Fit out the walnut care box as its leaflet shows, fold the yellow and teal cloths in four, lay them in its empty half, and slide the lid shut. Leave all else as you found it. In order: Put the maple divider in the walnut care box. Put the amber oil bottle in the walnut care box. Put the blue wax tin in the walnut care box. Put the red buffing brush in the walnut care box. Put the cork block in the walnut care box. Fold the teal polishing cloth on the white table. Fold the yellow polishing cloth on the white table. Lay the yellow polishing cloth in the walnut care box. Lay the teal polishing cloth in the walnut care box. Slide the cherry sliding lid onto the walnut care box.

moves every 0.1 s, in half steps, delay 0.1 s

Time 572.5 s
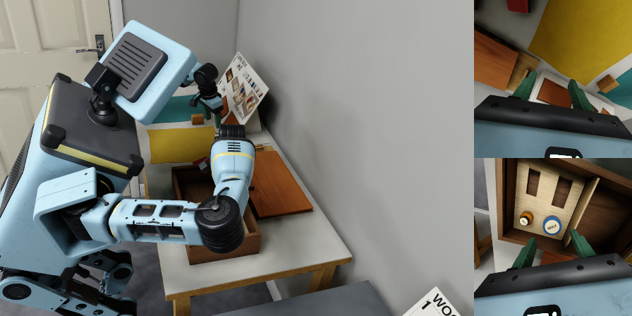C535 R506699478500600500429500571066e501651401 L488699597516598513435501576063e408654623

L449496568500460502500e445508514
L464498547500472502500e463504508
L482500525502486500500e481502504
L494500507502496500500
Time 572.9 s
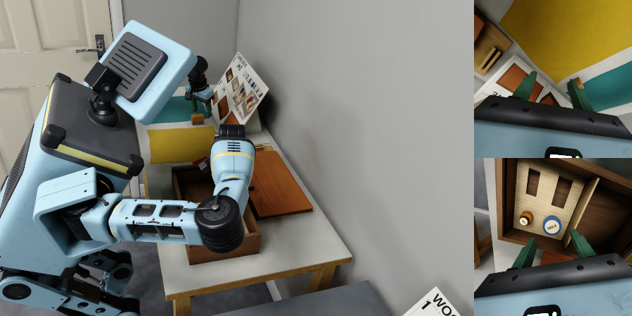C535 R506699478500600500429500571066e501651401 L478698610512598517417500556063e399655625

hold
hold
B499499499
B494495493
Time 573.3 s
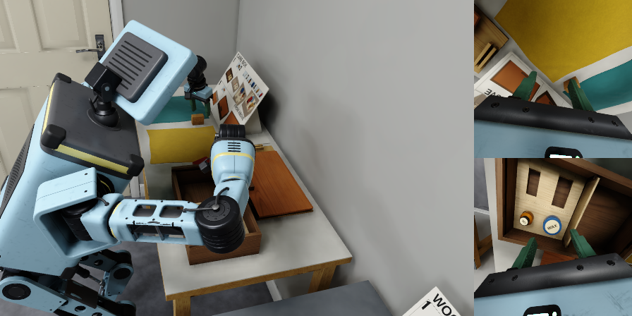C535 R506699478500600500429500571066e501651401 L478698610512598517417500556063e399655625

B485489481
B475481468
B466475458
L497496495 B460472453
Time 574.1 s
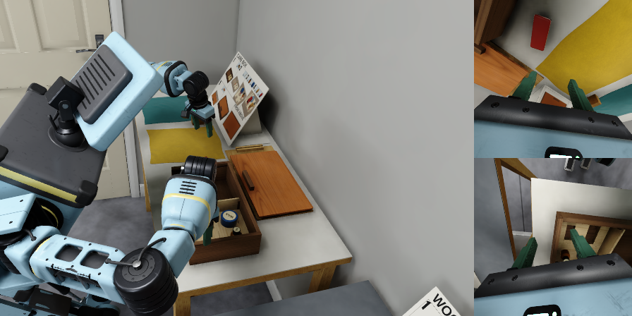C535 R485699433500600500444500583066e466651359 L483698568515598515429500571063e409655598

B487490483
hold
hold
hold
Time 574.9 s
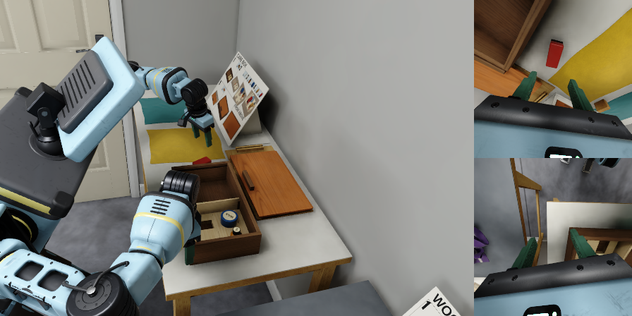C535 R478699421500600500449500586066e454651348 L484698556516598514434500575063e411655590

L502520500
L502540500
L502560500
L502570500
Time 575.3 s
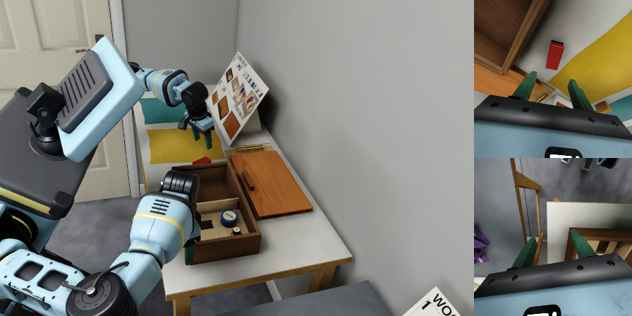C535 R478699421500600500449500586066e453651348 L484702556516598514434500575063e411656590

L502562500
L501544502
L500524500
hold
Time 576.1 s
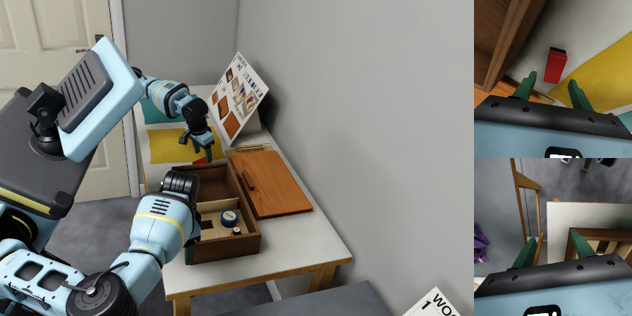C535 R478699421500600500449500586066e453651348 L484717556516598514434500575063e412661591

L495542497e500508498
L498536500e502502499
L500522500500500500500
L500508500
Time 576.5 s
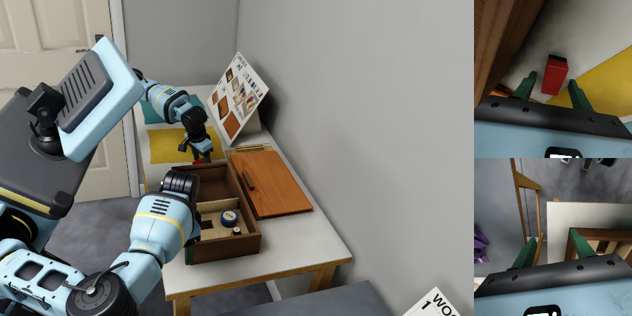C535 R478699421500600500449500586066e453651348 L484724555516598513434500575063e411662591

hold
L500498500500500500460
L500498500500500500460
L500500500500500500460
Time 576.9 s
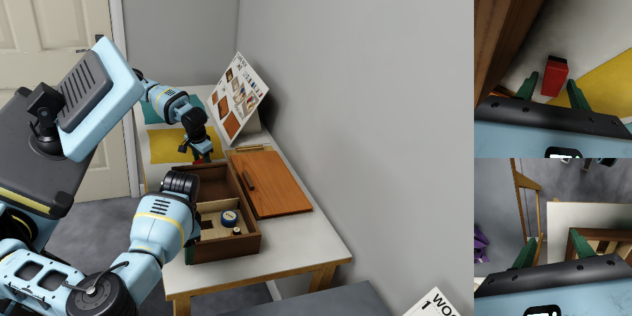C535 R478699421500600500449500586066e453651348 L484725555515598513434500575050e412662591

L500500500500500500460
L500500500500500500490
L500500500500500500490
L500500500500500500490
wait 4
L500478500
L500450500
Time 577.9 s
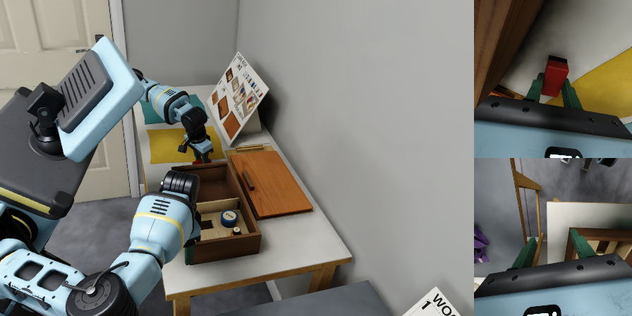C535 R478699421500600500449500586066e453651348 L484725555516598513434500575035e412662591

L500422498
L502404490
L503404468500504500500
L505418444500508500500e532462479
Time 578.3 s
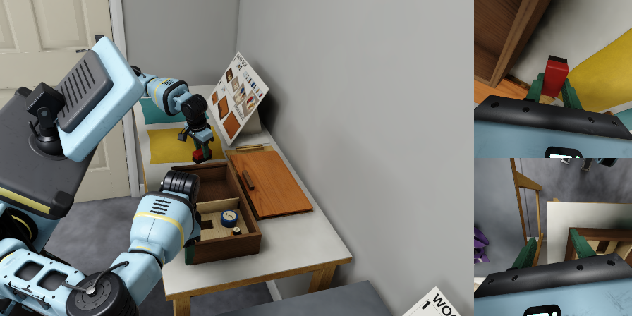C535 R478699421500600500449500586066e453651348 L484710555516598513434501575035e411659591

L505446419502514500500e544462471
L505472400501518502500e554466463
L507490391500518500500
L507498391498518500500
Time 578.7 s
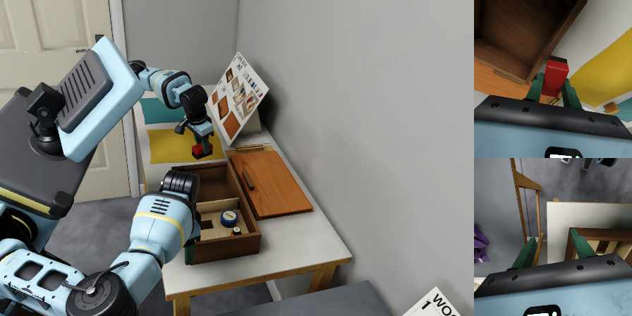C535 R478699421500600500449500586066e453651348 L485697538517598512441500581035e420651585

L505500390498518500500
L505502390500518500500e561480442
L505500390500518500500e561480434
L507500391500518500500e557482431
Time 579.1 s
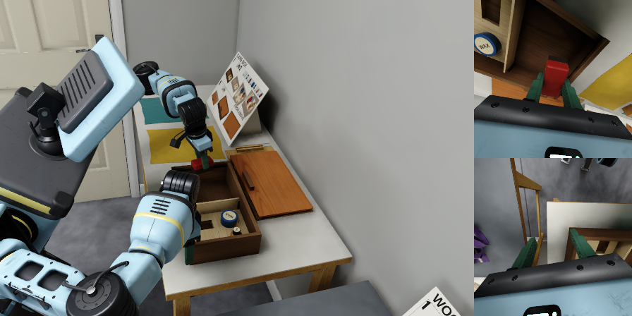C535 R478699421500600500449500586066e453651348 L486697515518598510452500588035e434647573

L507500391500518500500e554484426
L505502390498518500500e551488422
L504516394498520500500e547498423
L505532400500520500500
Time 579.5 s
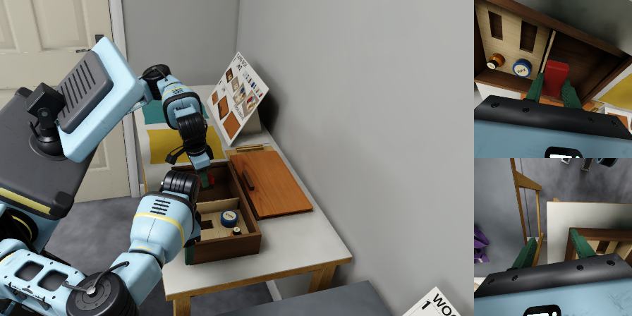C535 R478699421500600500449500586066e453651348 L488697488519598507466500594035e448644553

L503558425500514500500
L503576451
L501572478
L499554494e508520492
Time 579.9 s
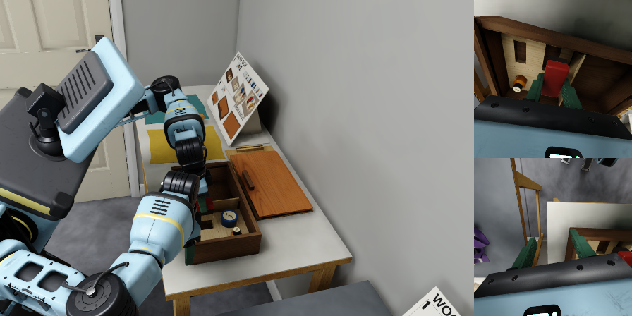C535 R478699421500600500449500586066e453651348 L489708474520598506474499597035e454649544

L500526500e502508499
L500508500
hold
hold
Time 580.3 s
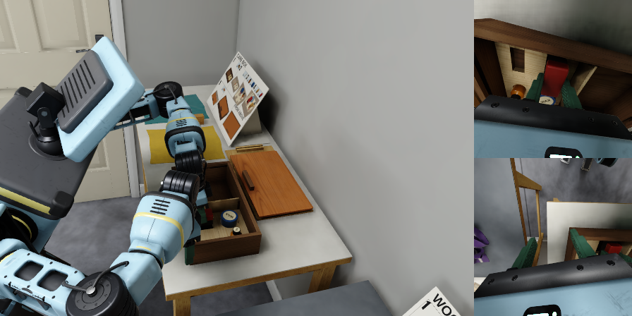C535 R478699421500600500449500586066e453651348 L489716473520598506474500596035e455652543

hold
hold
L500500502
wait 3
L504506499498500500500
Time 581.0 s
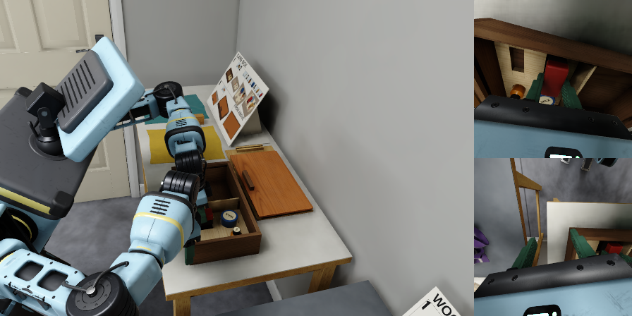C535 R478699421500600500449500586066e453651348 L489716474520598506474500596035e455652544

L507514497
L504518499
L500520498
L500524500
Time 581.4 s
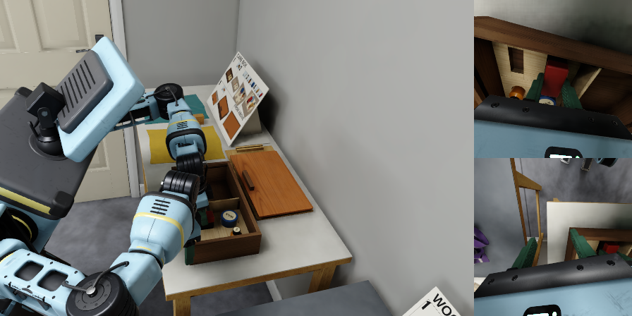C535 R478699421500600500449500586066e453651348 L490719473520598505474501596035e456654543

L500524500500502500500
L500514500
L500506500500500500511
hold
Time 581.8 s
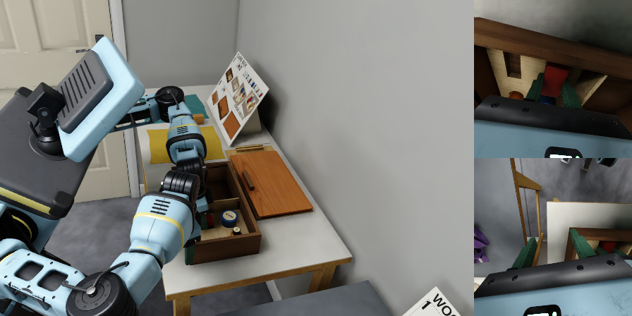C535 R478699421500600500449500586066e453651348 L490722473520598505474501597035e456656543

hold
hold
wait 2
R500500484 L500476502
R500500465 L499448506
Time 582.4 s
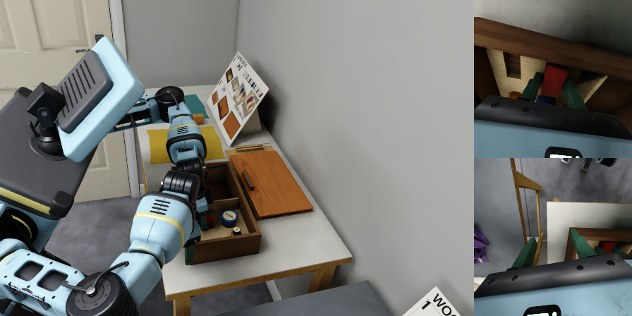C535 R478699421500600500449500586066e453651347 L490722473520598505474501597046e456655544

R500500447 L499424522e482458523
R500500440 L496418544e472454541
R500500449 L494432570e460466565
R500500463 L492456595
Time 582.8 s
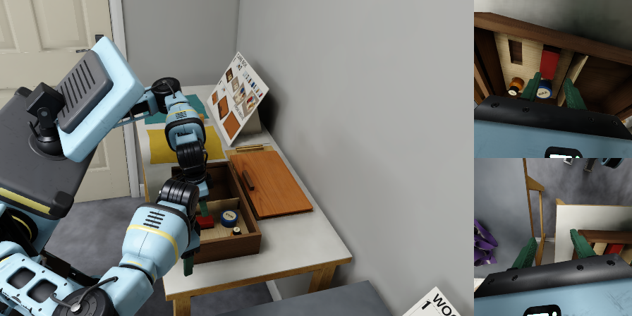C535 R478699411500600500449500586066e449652340 L489708478520598505474501597046e452649548

R501500480 L492478607
L491492611500498500503
L491500611e436512582
L491500611e431512576
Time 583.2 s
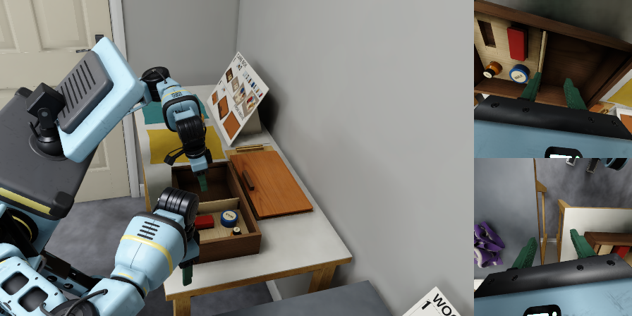C535 R478699406500600500449500586066e446653336 L487702500520598504474501596049e441648566

L491500611e428514570
L489500610
L491500611
L491500611
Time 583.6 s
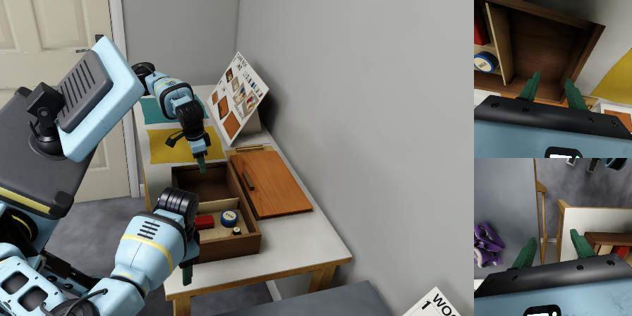C535 R478699406500600500449500586066e446653336 L484702527520598504474501596049e421653584

L491500611
L491500611
L491500611
L491502611502498500503
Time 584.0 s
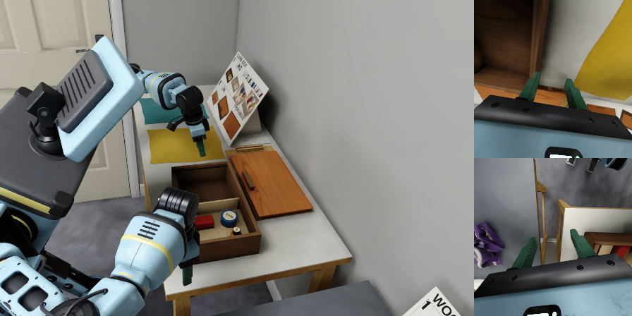C535 R478699406500600500449500586066e446653336 L482702548520598505473501596049e410658591

L491502611
L491500611
L491498611
L491500611
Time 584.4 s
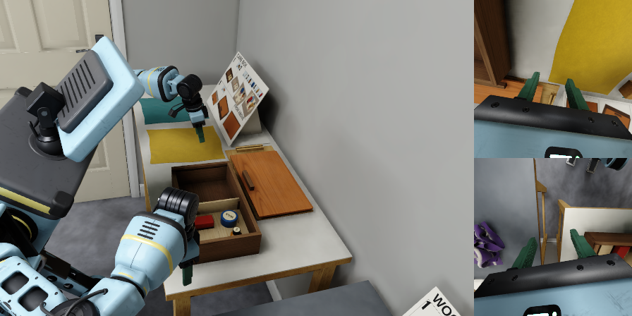C535 R478699406500600500449500586066e446653336 L480702575520598505473500596052e396663596

L491500609
L491500611
L491500611
L491500611
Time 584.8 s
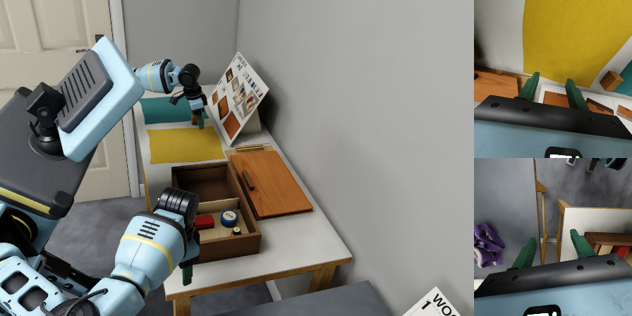C535 R478699406500600500449500586066e446653336 L478702596520598505473500596052e392665597

L491500609
Re498500500 L491500611e509490498
L491500611502498500500e520488494
L493504607e531488491
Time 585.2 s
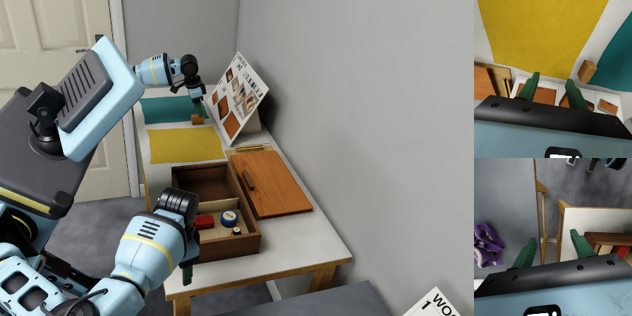C535 R478699406500600500449500586066e446653336 L475703620520598505473501596052e392664597

L494526597e535494492
L496544579
L497552549
L500548518
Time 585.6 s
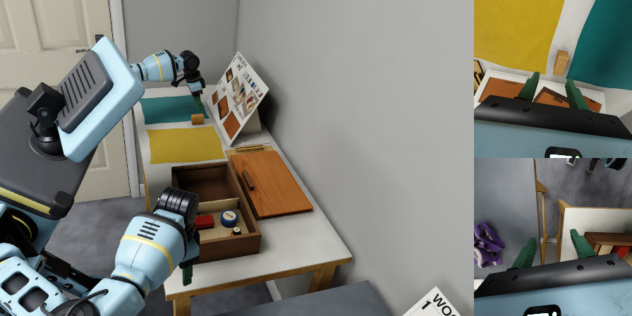C535 R478699406500600500449500586066e446653336 L473708640519598505472500596052e399663595

R500500500 L501528504
L502510500
hold
hold
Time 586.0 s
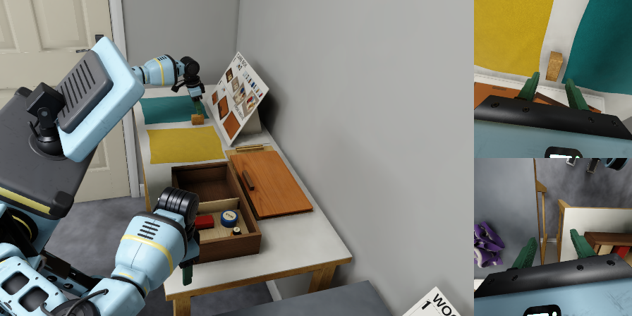C535 R478699406500600500449500586066e446653336 L473714643520598506472500596052e400664595

hold
hold
L499520498499498498500
L497542497
L496552499500498500500
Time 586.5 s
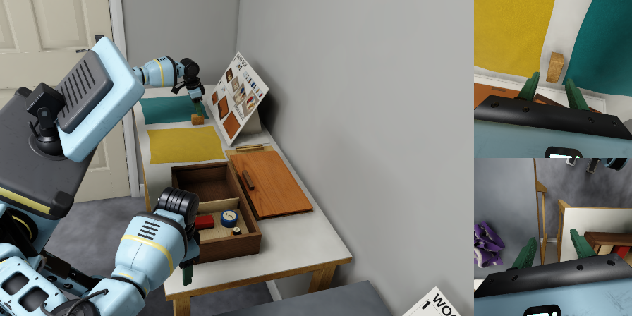C535 R478699406500600500449500586066e446653336 L473717642520598506471500596052e399665595

L500546500
L500526500
L500508500
hold
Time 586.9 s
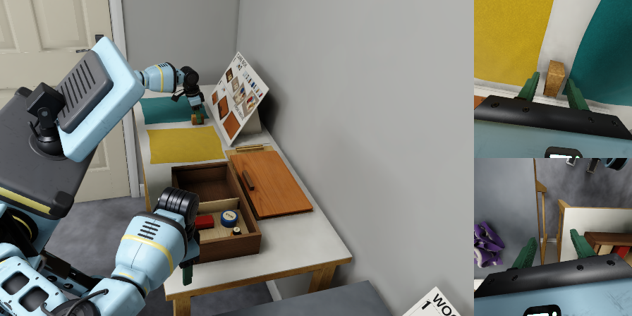C535 R478699406500600500449500586066e446653336 L473725643520598506471500596052e398667595

L500500500500500500460
L500500500500500500460
L500500500500500500460
L500498500500500500464
hold
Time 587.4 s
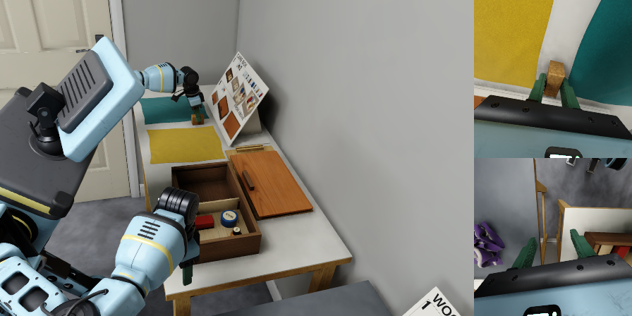C535 R478699406500600500449500586066e446653336 L473725643520598506471500596026e398667595

hold
hold
hold
L500478498
L501452496
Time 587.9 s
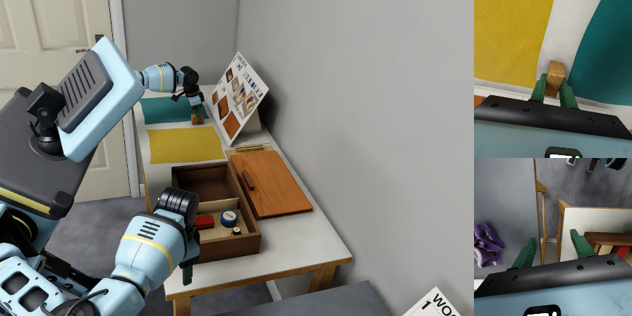C535 R478699406500600500449500586066e446653336 L473723642520598506471500596025e398667595

L503424488
L503410476
L505412454
L508426432
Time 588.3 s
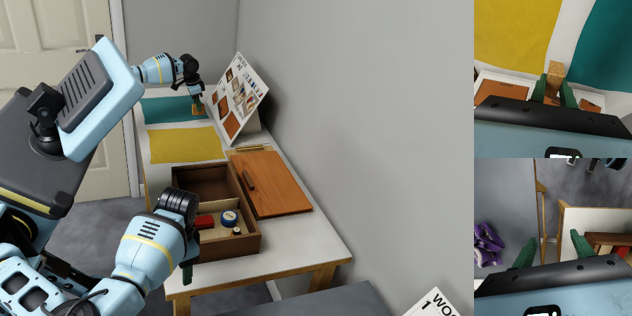C535 R478699406500600500449500586066e446653336 L473708639521598506471500596025e397664596

L510446414
L511466402
L510484394
Re498500500 L511496390498502501500e491496502
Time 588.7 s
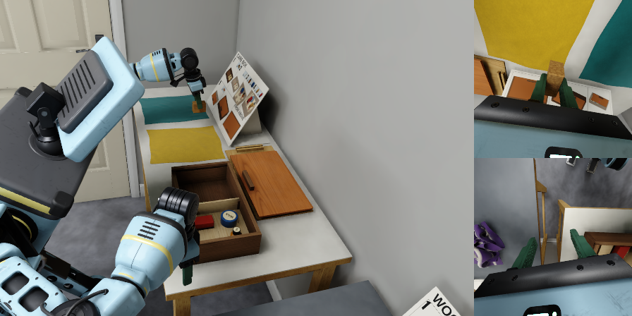C535 R478699406500600500449500586066e446653336 L476697620521598507470499596025e393663596

L511502390e499496498
Re498494500 L513502392e507496497
L511504392e513494497
L511502390
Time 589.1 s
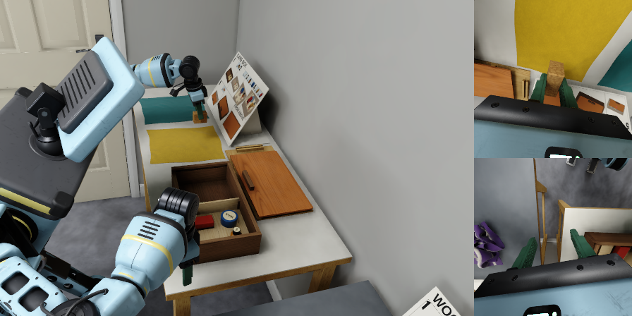C535 R478699406500600500449500586066e446652336 L478697594520598506471500596025e393663596

L511502390
L511502392
L511500392500502500500
L510500394e542478485
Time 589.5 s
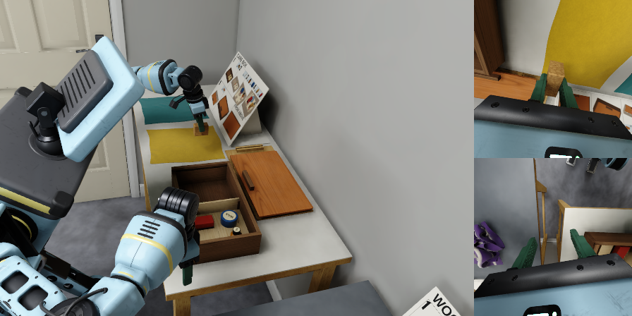C535 R478699406500600500449500586066e446652336 L481697573520598506471500596025e398661595

L512500394
L513498392
L511500392
L510502394e563474465
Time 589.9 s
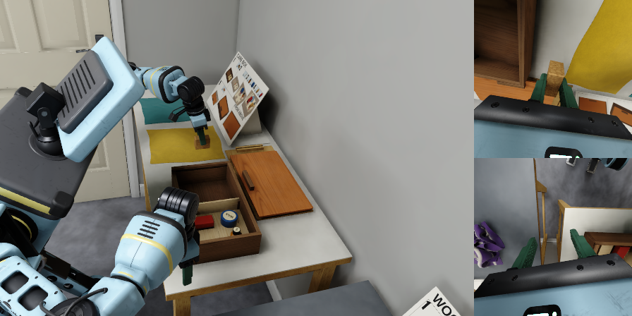C535 R478699406500600500449500586066e446653336 L483697550520598506472500596025e409656591

L510502394e565470460
L510498394500502500500
L510500394
L512500394
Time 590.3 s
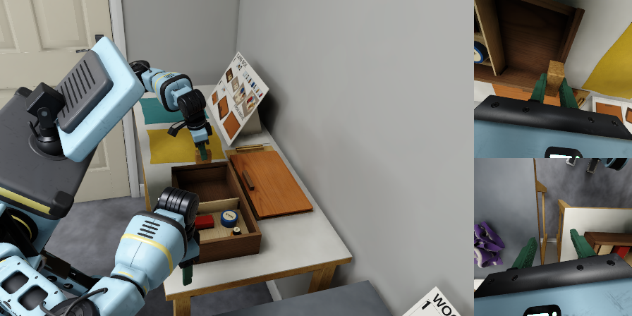C535 R478699406500600500449500586066e446652336 L486697527520598506472499596025e423651583

L513500392e566476435
L511500392
L510500394
L512500394498502500500
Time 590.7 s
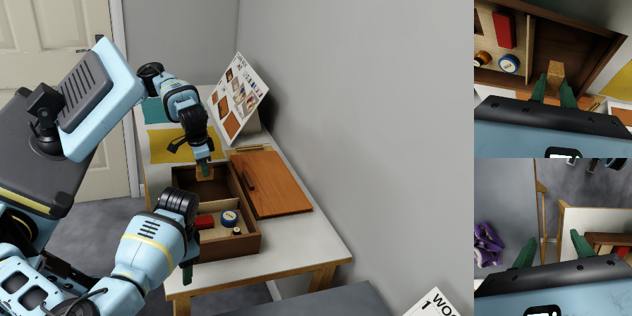C535 R478699406500600500449500586066e446653336 L489697501520598506473499596025e441646565

L512500394e552488418
L511500392e548484408
L510500394e542488407
L512502394500502500500e537492404
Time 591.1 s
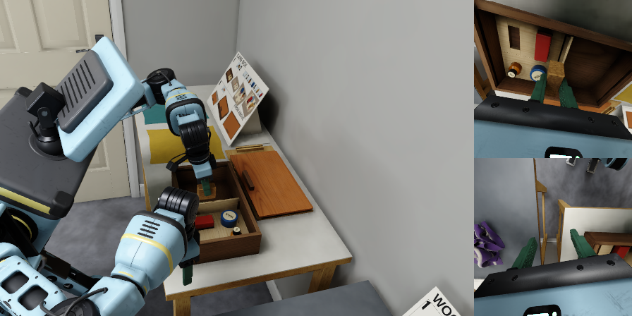C535 R478699406500600500449500586066e446652336 L491697480520598506473500596025e449644551

L511516398
L510534404
L507558428
L505574454
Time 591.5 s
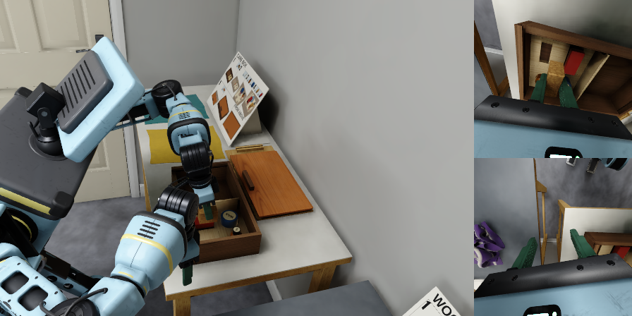C535 R478699406500600500449500586066e446653336 L494704458519598506474499597025e458646527

L503572478e511532478
L501554494
L498528500
hold
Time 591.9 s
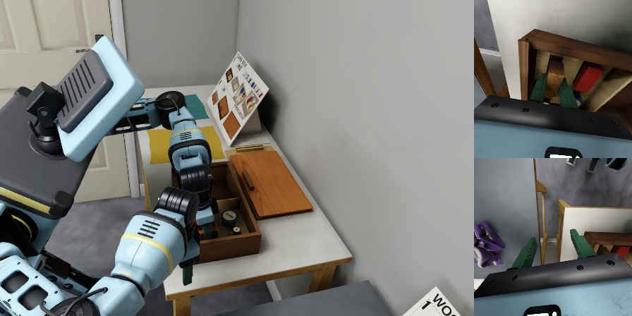C535 R478699406500600500449500586066e446652336 L494716455520598505474500597025e460651524

hold
hold
L500506500500500498500
L500514498
L500520498499500498500
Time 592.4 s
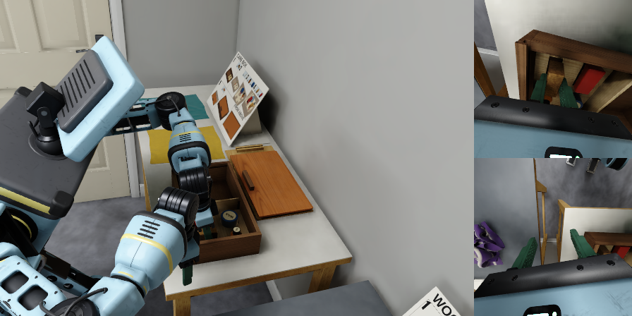C535 R478699406500600500449500586066e446652336 L494717455521598506474500597025e460652525

L500520498
L500520500
L500522500
L500516500
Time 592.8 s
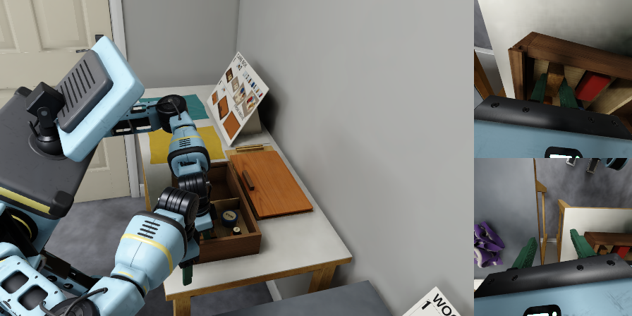C535 R478699406500600500449500586066e446652336 L494721454522598505474501597025e460654525

L500506500500500500511
hold
hold
hold
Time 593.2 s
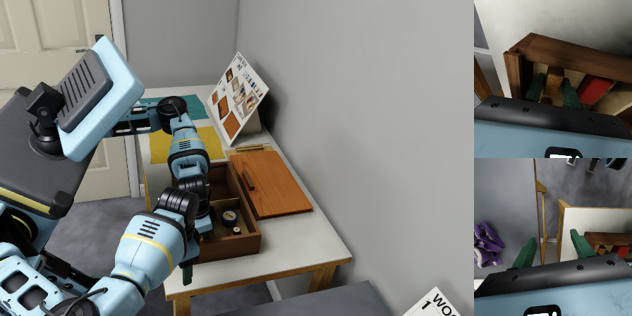C535 R478699406500600500449500586066e446652336 L494723454522598505474501597036e461656524

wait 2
R504500511500514500500 L501478502
R509500523500532500497 L503454507500502500500
R515500534500548500500 L510444517501514502500
R519500543500560500500 L516446526501528504500e489470528
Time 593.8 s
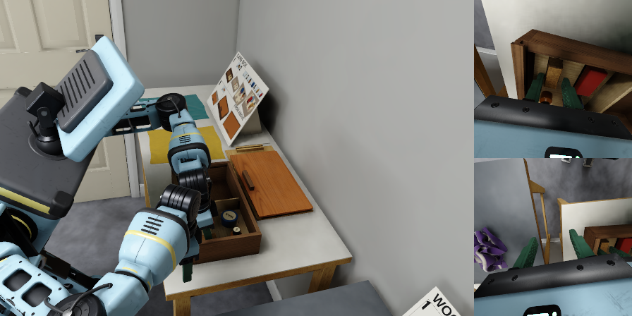C535 R479699409500600500463500593063e447652338 L494716455522598505476501597036e460653525

R520500548500566500500 L519458533501546504500
R519500550502568500495 L519472535501560506503
R519500550502570500500e521482544 L520482538503568507500
R519500550500570500500e519482543 L523486542503570507500
